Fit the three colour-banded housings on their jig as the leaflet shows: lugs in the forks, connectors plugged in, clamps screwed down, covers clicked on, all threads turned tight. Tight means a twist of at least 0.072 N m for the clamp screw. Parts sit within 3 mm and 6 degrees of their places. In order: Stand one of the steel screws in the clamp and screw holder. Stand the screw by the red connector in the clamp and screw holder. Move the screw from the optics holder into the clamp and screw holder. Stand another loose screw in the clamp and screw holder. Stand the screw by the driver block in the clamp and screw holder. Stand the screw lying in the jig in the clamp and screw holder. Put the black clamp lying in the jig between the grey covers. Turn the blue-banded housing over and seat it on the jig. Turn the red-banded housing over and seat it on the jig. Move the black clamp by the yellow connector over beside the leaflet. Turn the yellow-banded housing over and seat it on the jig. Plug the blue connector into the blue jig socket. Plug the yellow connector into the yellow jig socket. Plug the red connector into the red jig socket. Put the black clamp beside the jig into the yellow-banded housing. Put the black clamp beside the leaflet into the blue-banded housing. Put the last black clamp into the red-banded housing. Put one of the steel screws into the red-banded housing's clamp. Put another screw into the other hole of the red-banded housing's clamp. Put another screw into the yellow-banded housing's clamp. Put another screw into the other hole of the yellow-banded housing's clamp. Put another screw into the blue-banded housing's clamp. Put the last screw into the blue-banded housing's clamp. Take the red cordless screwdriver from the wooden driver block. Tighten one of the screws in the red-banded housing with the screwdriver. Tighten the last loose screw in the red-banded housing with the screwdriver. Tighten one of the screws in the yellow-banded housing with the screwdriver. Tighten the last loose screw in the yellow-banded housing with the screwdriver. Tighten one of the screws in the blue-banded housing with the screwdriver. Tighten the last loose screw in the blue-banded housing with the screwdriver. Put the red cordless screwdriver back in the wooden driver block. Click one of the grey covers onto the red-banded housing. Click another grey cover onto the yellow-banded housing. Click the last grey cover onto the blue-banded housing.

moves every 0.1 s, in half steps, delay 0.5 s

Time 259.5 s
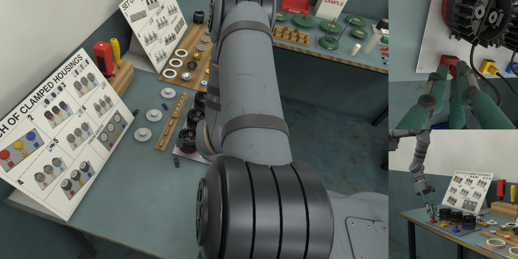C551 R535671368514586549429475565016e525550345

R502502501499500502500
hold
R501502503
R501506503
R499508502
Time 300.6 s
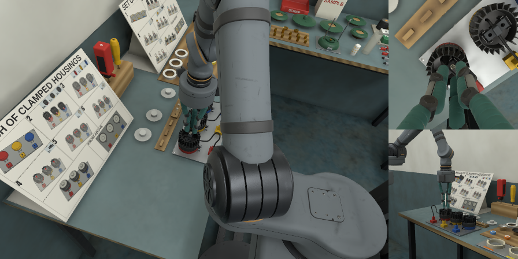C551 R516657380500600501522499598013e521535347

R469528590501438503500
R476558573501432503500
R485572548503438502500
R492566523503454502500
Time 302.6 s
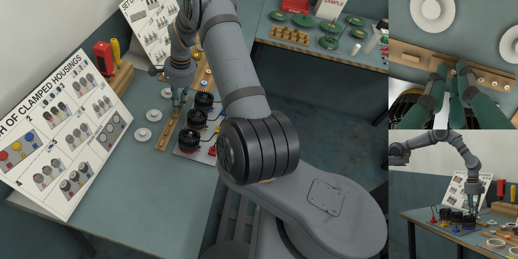C551 R504675416499600501431499572016e516560374

R498502499500500500497
hold
hold
hold
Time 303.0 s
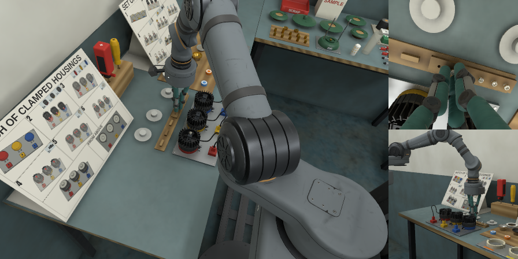C551 R504676416499600501431499572008e516561375

hold
hold
R500486500
R500468500
R500446500
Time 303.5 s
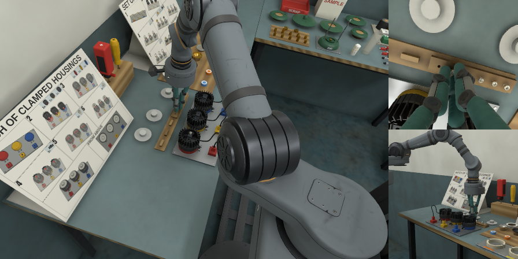C551 R504676416499600501431499572007e516561375

R501432496
R505422477
R514426454498500499500
R521452425
R527482401
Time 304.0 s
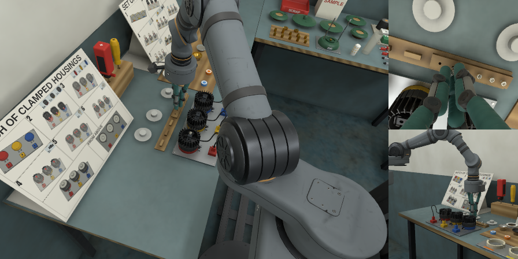C551 R504669416499600501431499572007e517556373

R529498390
R529502390
R528502392
R525506399
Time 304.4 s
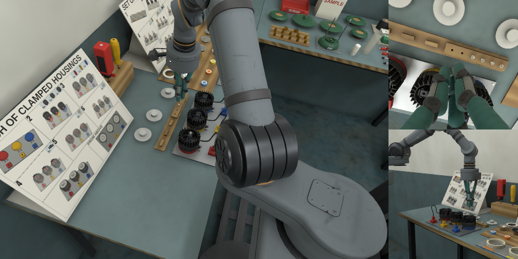C551 R507655407499600501431498572007e518542363

R517526434
R508544474
R502536497
hold
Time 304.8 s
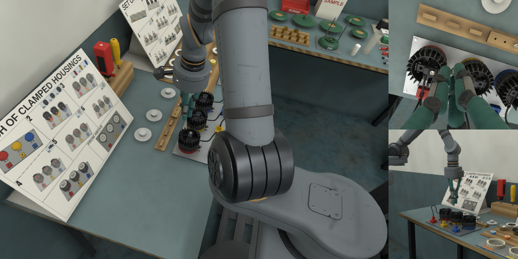C551 R513655383499600502431498572007e520532349

hold
hold
R498502499
R498504499
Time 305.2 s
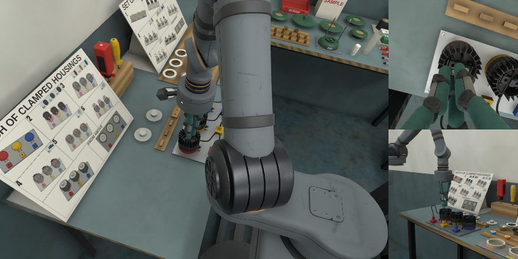C551 R515661374499600501431499572007e520533348

hold
hold
hold
R500502500
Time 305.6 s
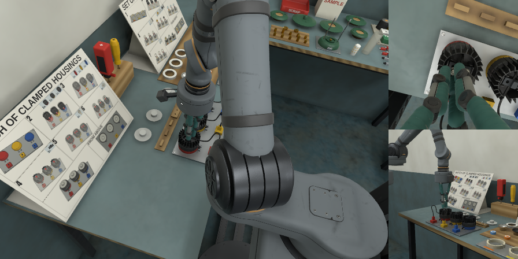C551 R515661374499600501431499572007e520534349

hold
R500502500
R500502500
R500502500
R500504500
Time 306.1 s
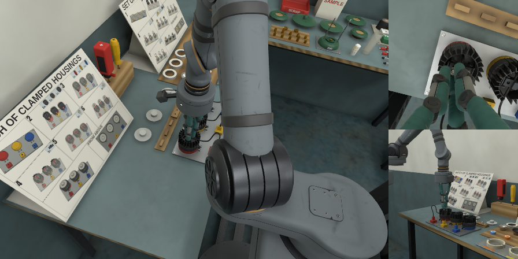C551 R515662374499600501431499572007e520534349

R500506500
hold
hold
hold
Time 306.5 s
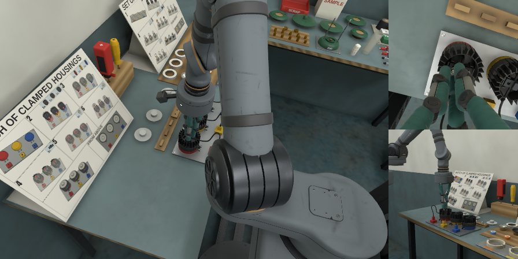C551 R515662374499600501431499572007e520535349

R500500500501500498506
hold
hold
hold
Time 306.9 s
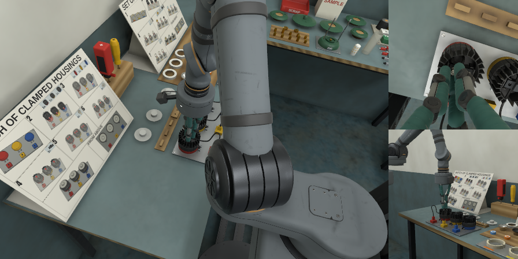C551 R515663374499600501431499572007e520535350

R500488500
R500466500
R496458517
R491468547499500502503
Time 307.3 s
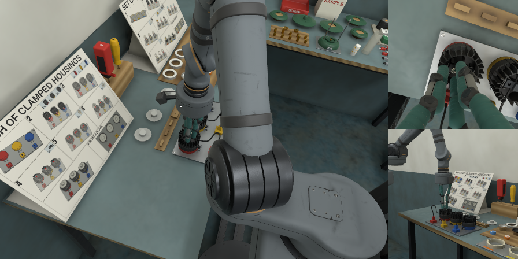C551 R515663374500600501431499572013e519535349

R484484576
R481496595
R479500601500500500500
R479500601
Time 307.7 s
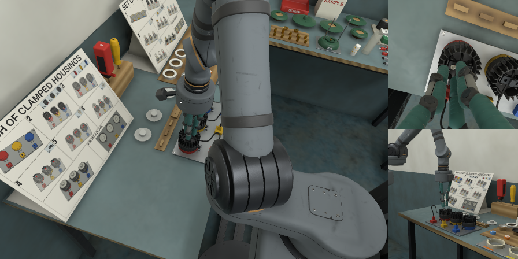C551 R515657375500600502431499572013e520532346

R479504601
R480512599
R482532589
R486558572
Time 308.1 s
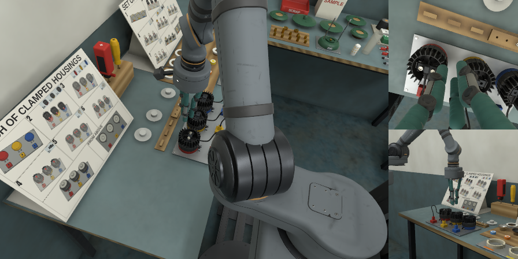C551 R511655391500600500431500572016e520534353

R491570547
R496566521
R498544506
R500520500
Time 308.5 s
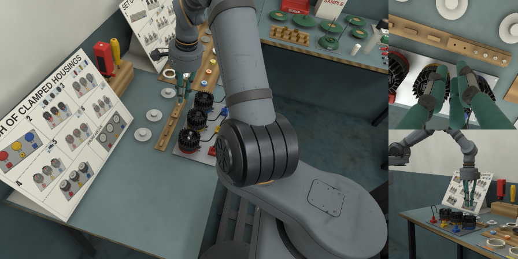C551 R507658415500600500431500572016e519548370

hold
hold
hold
R500508500
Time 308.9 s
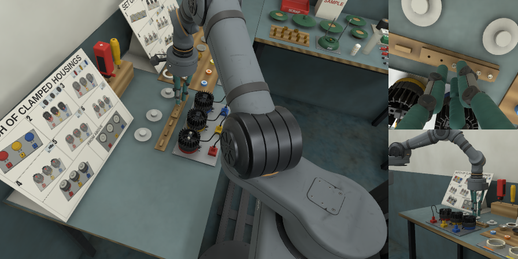C551 R506671421500600500431500572016e518560377

R500516500
R500518500
R500514500
R500508500
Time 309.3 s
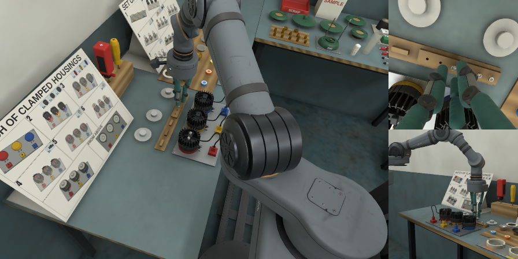C551 R506671421500600501431499572016e518560377

R500504500500500500491
hold
R500504500
hold
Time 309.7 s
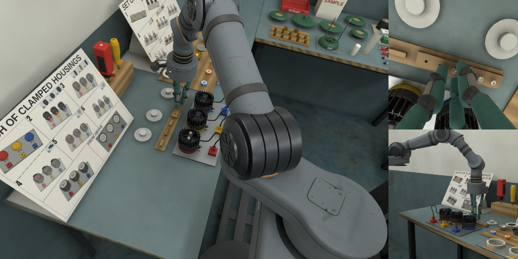C551 R506674421500600501431499572016e518562377

hold
hold
R500502500500500500497
hold
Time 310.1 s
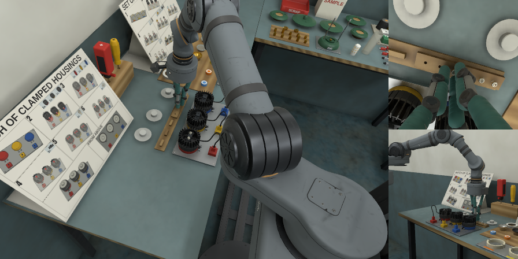C551 R506675421500600501431499572008e518563378

hold
hold
hold
hold
R500488500
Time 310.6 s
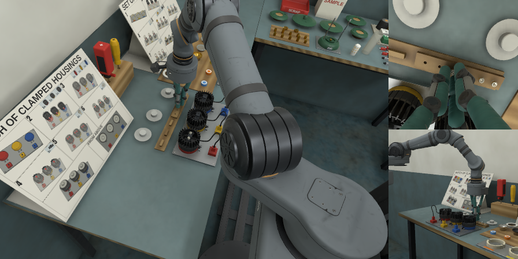C551 R506675421500600501431499572007e518563378

R500472500
R500454500500506500500
R501440498500514500500
R508426491498526499500
R522420478498536499500
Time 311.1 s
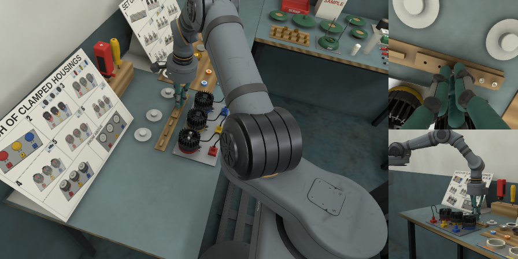C551 R506675421500600501431499572007e518562377

R541444455500538500500
R560476434500538500500
R568498425498536499500
R564510432498534499500
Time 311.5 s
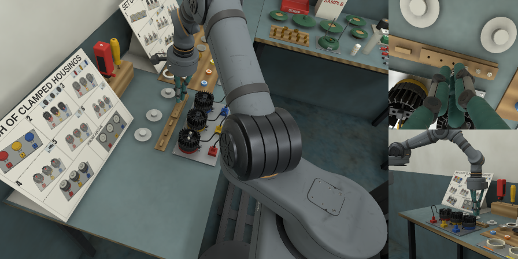C551 R506664421499600501436499577007e519553373

R540530457497526498500
R515542484497514498500
R501532498498506499500
R499512502
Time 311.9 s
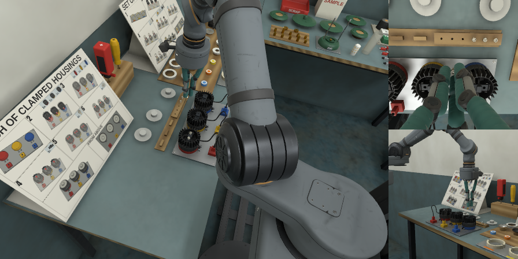C551 R516654410499600502461498592007e525541363

hold
hold
R500502500
hold
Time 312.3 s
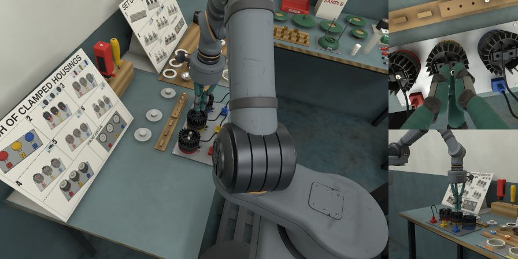C551 R523661402500600501476499597007e527542363

R500502500
hold
hold
R500502500
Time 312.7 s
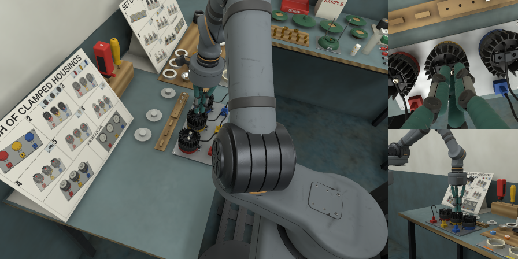C551 R523661402500600501476499597007e527543363

hold
R500502500
R500502500
R500502500
R500504500
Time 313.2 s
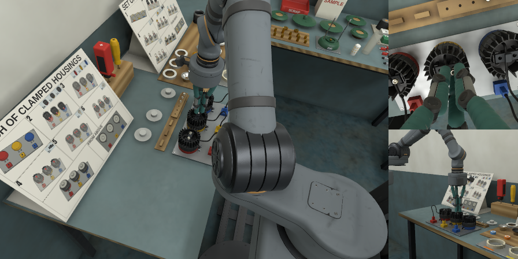C551 R523662402500600501476499597007e527543363

R500504500
R500504500
hold
hold
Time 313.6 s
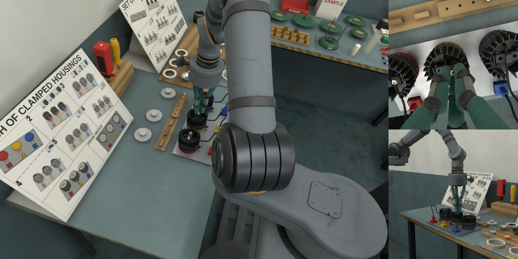C551 R523662402500600501476499597007e527543364

hold
R500500500500500500506
hold
hold
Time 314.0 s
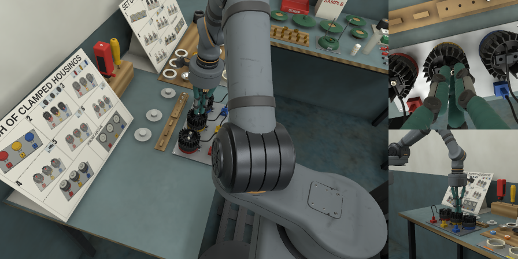C551 R523663402500600501476499597007e527544364

hold
R500486500500498500500
R500464500500496500500
R489458517500488500500
R470468545498478499503
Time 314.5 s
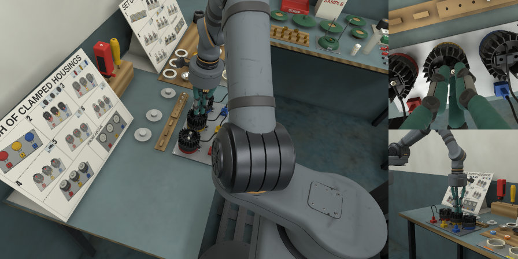C551 R523663402500600501476499597013e527544364

R453486572498470499500
R443504587500464500500
R446528582500462500500
R457556565502458501500
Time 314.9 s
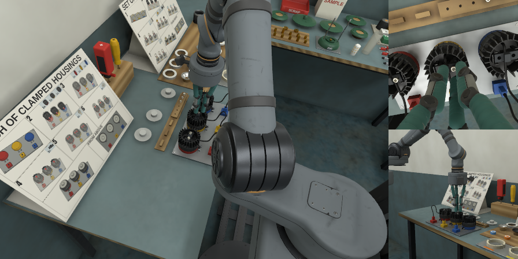C551 R523658403500600501474499597013e526540362

R470572545501462503500
R486568522502472504500
R497548508503482502500
R500520500
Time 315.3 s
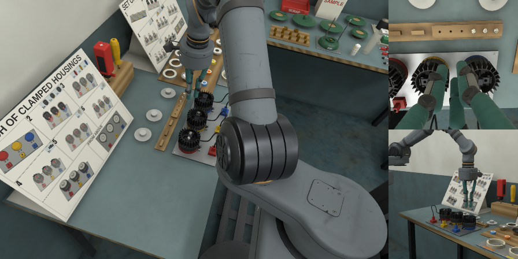C551 R513656418501600500452500588016e521550373

R500504500
hold
hold
R499510502
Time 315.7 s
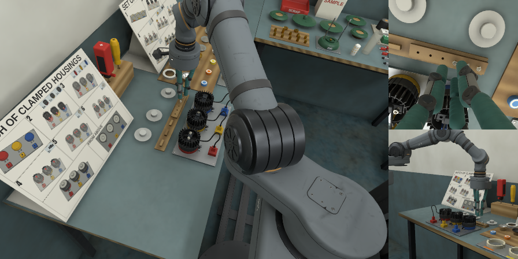C551 R507670426500600500432501573016e520563380

R499518502
R499520502
R500516500
R500508500
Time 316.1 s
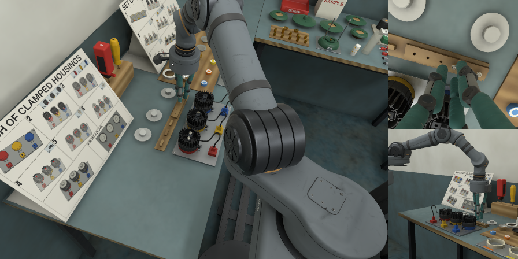C551 R508671426500600501431500572016e520563380

R500502500502500501491
R500502500
R500504500500500500500
hold
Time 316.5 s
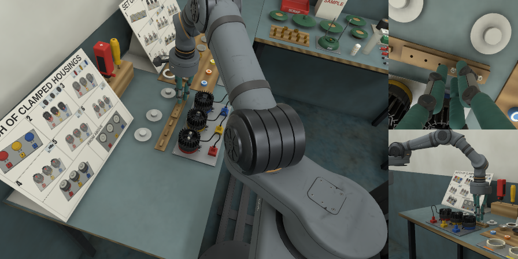C551 R507675427500600501431500572016e520566381

hold
hold
R500502500500500500497
hold
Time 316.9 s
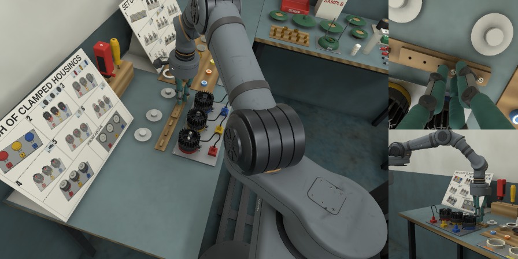C551 R507676427500600501431499572009e520566381

hold
hold
hold
hold
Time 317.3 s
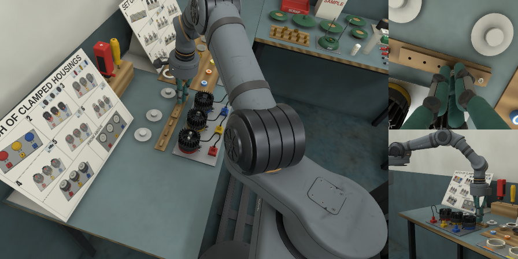C551 R507676427500600501431499572007e520566381

R500488500
R500472500
R500458500
R501448498
R502430494
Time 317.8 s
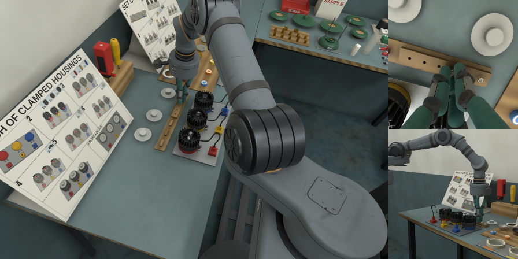C551 R507676427500600501431499572007e520566381

R508420484
R522440455
R536470428
R540490414
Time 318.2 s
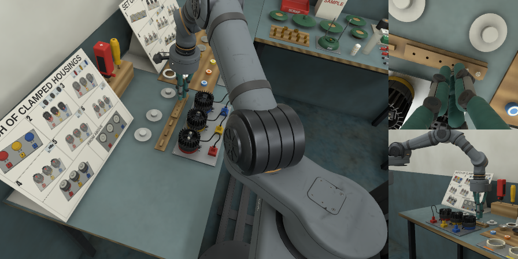C551 R507669427500600501431499572007e520562379

R544498412
R544506414
R538512424
R522528452
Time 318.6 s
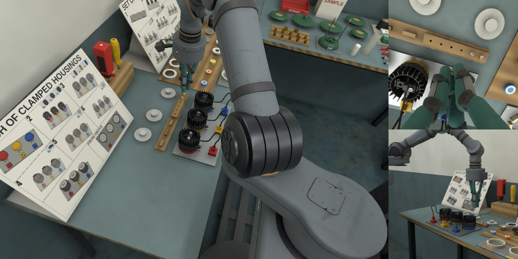C551 R511655420499600502431498572007e522549373

R507540483
R501530498
hold
hold
